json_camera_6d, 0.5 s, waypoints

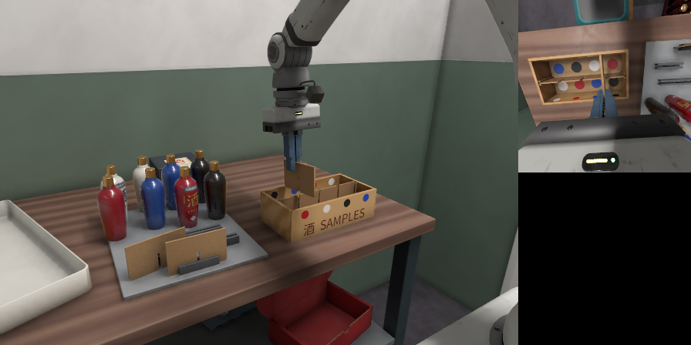R 71 -17 747, 6 97 25, -86 17 -47, 2. Base. Camera 363, 0 -94 -33
{"arm": {"position": [0.071, -0.017, 0.747], "rotation": [0.499, 0.185, -0.847, -0.865, 0.170, -0.472], "gripper": 0.002}, "base": [0.000, 0.000, 0.000]}

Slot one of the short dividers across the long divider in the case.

{"arm": {"position": [0.071, -0.007, 0.751], "rotation": [0.501, 0.224, -0.836, -0.865, 0.169, -0.473], "gripper": 0.000}, "base": [0.000, 0.000, 0.000]}
